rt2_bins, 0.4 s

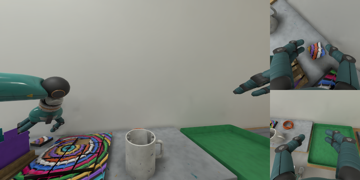R 403 -375 225, 79 13 -60, 17 -99 1, 55, tips 0 -37 146, 12 36 147, -12 36 147. L 614 316 45, 36 51 -79, 70 -70 -13, 58, tips 0 38 146, 12 -37 146, -12 -37 147. Base. Camera 198 -14 238, 99 -15 -5, -15 -99 0

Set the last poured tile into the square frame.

0 128 128 128 128 128 128 143 128 128 128 128 128 128 128 128 128 129 128 115 130 128 130 137 128 128 128 128 128 128 128 128 128 128 128 128
